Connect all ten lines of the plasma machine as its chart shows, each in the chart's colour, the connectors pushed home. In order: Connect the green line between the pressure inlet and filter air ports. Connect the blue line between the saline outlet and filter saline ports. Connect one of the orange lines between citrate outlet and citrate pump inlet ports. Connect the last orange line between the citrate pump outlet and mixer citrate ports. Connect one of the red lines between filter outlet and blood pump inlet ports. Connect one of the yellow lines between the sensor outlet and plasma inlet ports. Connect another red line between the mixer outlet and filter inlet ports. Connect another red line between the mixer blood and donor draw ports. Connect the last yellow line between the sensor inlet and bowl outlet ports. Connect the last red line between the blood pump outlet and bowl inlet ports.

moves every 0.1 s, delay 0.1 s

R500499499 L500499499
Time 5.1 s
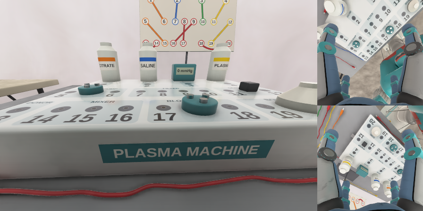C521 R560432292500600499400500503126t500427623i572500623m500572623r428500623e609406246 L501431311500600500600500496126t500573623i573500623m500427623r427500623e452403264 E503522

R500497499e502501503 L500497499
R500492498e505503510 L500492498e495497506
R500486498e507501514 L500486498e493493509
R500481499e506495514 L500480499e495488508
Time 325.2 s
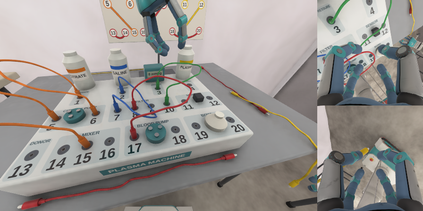C540 R619600268464590526476518405035t500475622i523500622m500524622r477500622e648482234 L509513323543590493574469560042t500528623i528500623m500472623r472500623e422452297 E500541

R493511510500500499500t500498501i502500501m500502501r498500501
R494507509t500504499i493500498m500493498r507500498
R495504507t500499501i504500501m500504501r496500501
R496502504i503500501m500503501
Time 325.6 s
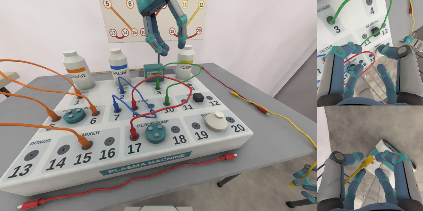C540 R616605273465590526476518405030t500477622i520500622m500520621r480500622e646487238 L509513323543590493574469560042t500528623i528500623m500472623r472500623e422452297 E500541

R498501503t500498501
Rm500502501
R500499500
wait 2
Rt500505500i495500500m500495500r505500500
Rt500510500i490500500m500490500r510500500
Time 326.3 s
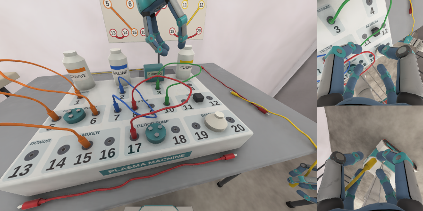C540 R615606274465590526476518405036t500475623i524500623m500524623r476500623e645489239 L509513323543590493574469560042t500528623i528500623m500472623r472500623e422452297 E500541

Rt500512495i482500492m500482492r518500492
Rt500503500i497500500m500497500r503500500
Rt500502501i498500501m500498501r502500501
Rt500501500i497500500m500498500r503500500
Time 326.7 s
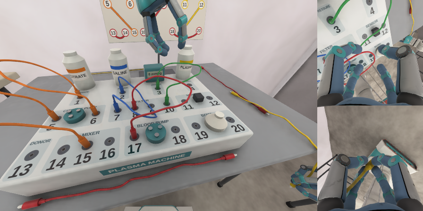C540 R615606274465590526476518405013t500486621i512500620m500512620r487500620e645489239 L509513323543590493574469560042t500528623i528500623m500472623r472500623e422452297 E500541

Rt500520488i472500481m500473481r527500481
Rt500531474i459500459m500459459r541500459
Rt500532471i459500452m500460454r540500453
Rt500530472i460500453m500461455r539500455
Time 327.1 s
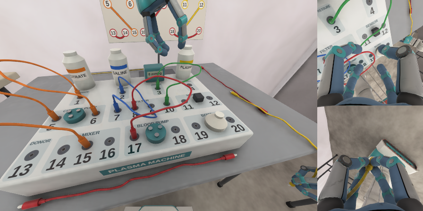C540 R615606274465590526476518405007t500489620i510500620m500510619r490500619e645489239 L509513323543590493574469560042t500528623i528500623m500472623r472500623e422452297 E500541

Rt500529473r539500456
Rr539500457
hold
hold
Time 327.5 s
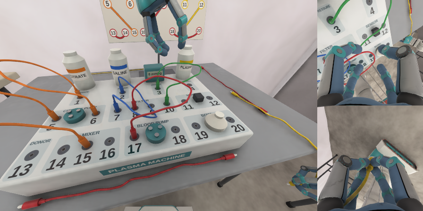C540 R615606274465590526476518405006t500490619i510500620m500509619r491500619e645489239 L509513323543590493574469560042t500528623i528500623m500472623r472500623e422452297 E500541

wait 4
R500494499
R500489499
R500481498
R499473497
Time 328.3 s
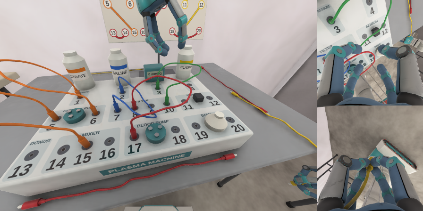C540 R615604274465590526476518405006t500490619i510500620m500509619r491500619e646487239 L509513323543590493574469560042t500528623i528500623m500472623r472500623e422452297 E500541

R500466497
R500462497
R501459497500499500500
R501459499501498500500
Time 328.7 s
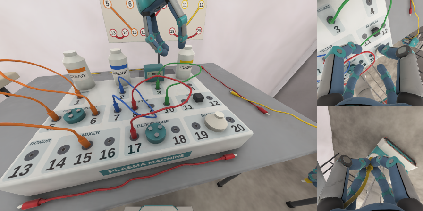C540 R616591273465590526476518405006t500490619i510500620m500509619r491500619e648474238 L509513323543590493574469560042t500528623i528500623m500472623r472500623e422452297 E500541

R501464500501497500500
R501470501500497499500
R501473502500496499500
R501476503500496499500
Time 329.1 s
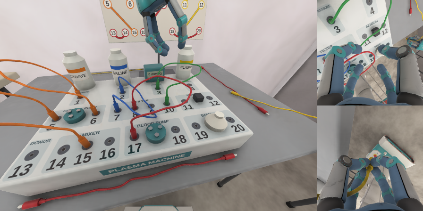C540 R616575273465590525480519404006t500490619i510500620m500509619r491500619e648458237 L509513323543590493574469560042t500528623i528500623m500472623r472500623e422452297 E500541

R500482503500497499500
R500485503500498500500
R500486503500498500500
R500486503500497499500
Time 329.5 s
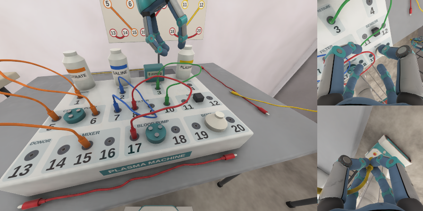C540 R617567274465591524485520403006t500490619i510500620m500509619r491500619e646451236 L509513323543590493574469560042t500528623i528500623m500472623r472500623e422452297 E500541

R500485503500497499500
R500485503500497499500
R498478509500496499500
R496466516501494498500
